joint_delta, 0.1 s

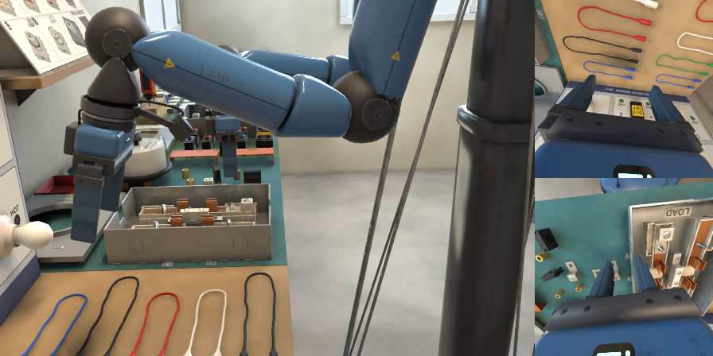R joints -11 -7 108 0 -101 7, 385 -152 104, 0 1 -100, -9 100 1, 38. L joints 11 10 106 0 -101 -11, 525 305 203, 24 5 -97, -1 100 5, 94. Torso joints 845. Base. Camera 303 926 475, 0 -94 -35, -100 1 -3

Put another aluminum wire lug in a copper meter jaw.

R550562420496516429500 L500501499500500500500 B500500500
